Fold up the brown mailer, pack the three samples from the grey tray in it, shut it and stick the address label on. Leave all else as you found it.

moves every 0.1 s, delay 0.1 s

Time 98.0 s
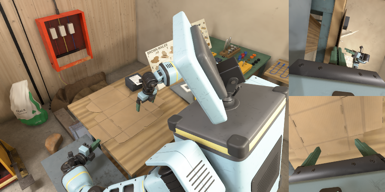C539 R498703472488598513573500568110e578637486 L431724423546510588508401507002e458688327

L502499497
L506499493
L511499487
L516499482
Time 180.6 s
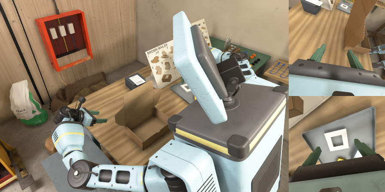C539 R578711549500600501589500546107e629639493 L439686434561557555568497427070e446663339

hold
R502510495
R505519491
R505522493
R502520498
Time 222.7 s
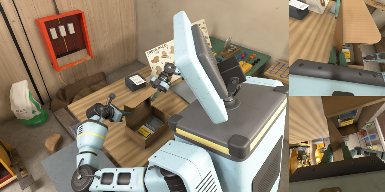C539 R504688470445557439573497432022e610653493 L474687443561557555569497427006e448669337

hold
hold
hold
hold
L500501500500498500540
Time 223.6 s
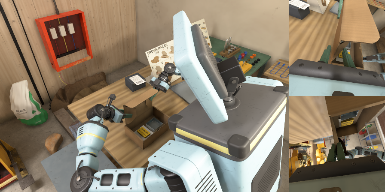C539 R504688470445557439573497431005e611653493 L474688441559557557571498430044e448669334

L481500475500499500500
L486504471498500502500
L497508470496500505500
L517514472492500509500
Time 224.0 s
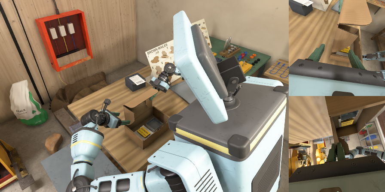C539 R504688470445557439573497431005e610653493 L468688432556559558572498431076e447668325

L533520474489501512500
L538523478488501512500
L533525482490500511500
L521526490494500507500
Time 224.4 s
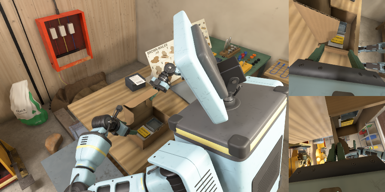C539 R504688470445557439573497431005e610653493 L480696421546575548572500431076e446666318

L510527497
L504523501e502507501
L501518501
L500515501
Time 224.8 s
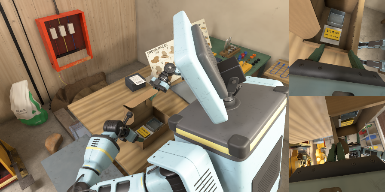C539 R504688470445557439573498431005e610653493 L486706418542579544572500431076e447668319

L500515501
hold
hold
R503500497500500500540
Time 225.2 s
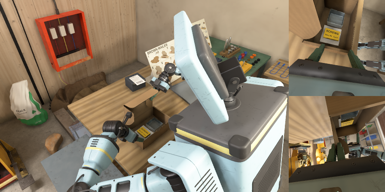C539 R504688470444557439573498431005e611653493 L486706418543578544572499431076e447668319

R507500493500500500540
R508500491500500499540
R508499492500500500540
R507498493500501500540
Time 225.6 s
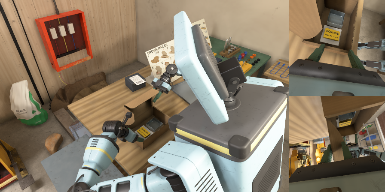C539 R507688468445557440573498431037e614653493 L486706418544578544572499431076e447668319

R506497493501501498540
R502489493507499492538e494477504
R497481493515499485500
R493480493520499481500
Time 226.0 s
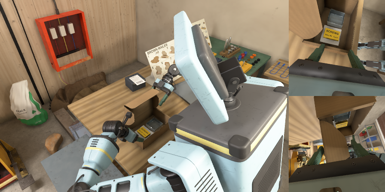C539 R510686464447563442572498431094e615649494 L486706418544578544572499431076e447669319

R491485492522500479500
R487488489522500478500
R484490485522500478500
R485494479521499480500
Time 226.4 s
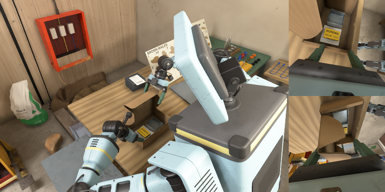C539 R506679460471590467572498431103e597630493 L486706418544578544572499431076e447669319

R490497475518499484500
R502502473512500490500e470479482
R513508472507500495500
R520514474503500498500
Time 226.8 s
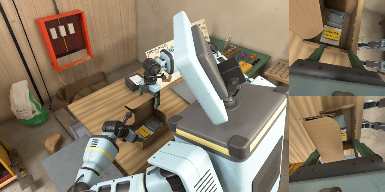C539 R503678449494600493572499431104e577618483 L486706418544578544572499431076e447669319

R522519476
R522524479
R519526482
R511517490
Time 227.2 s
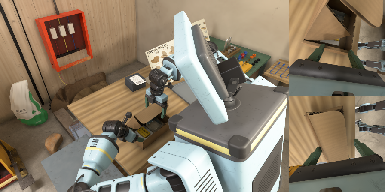C539 R513685438495600497572501431104e578619484 L486706418544578544572499431076e447669319

hold
hold
R496502504500500499460
R493504507500500499460
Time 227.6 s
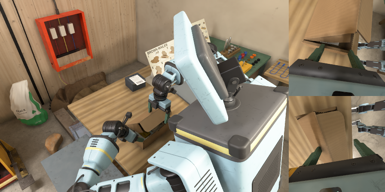C539 R516689436495600496572501431104e578620484 L486706418544578544572499431076e447669319

R492504508500500500460
R492503508500500500470
R493503508500500500500
R493504507501500501500
